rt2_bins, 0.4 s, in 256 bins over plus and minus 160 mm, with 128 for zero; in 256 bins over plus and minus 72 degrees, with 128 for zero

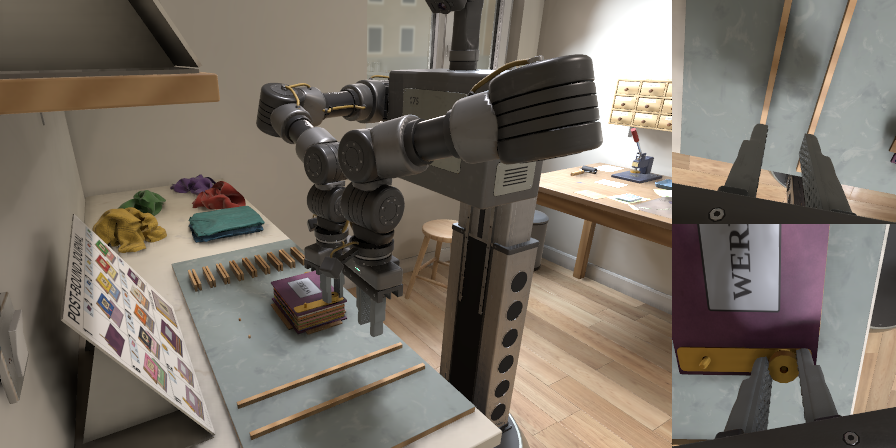R 424 65 895, 0 0 -100, -97 -25 0, 23. L 456 265 952, 0 0 -100, 0 -100 0, 29. Base. Camera 790 785 1371, -43 -83 -36, -88 47 -1

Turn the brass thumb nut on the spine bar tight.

0 128 128 128 128 128 111 212 128 128 128 128 128 128 188 128 128 128
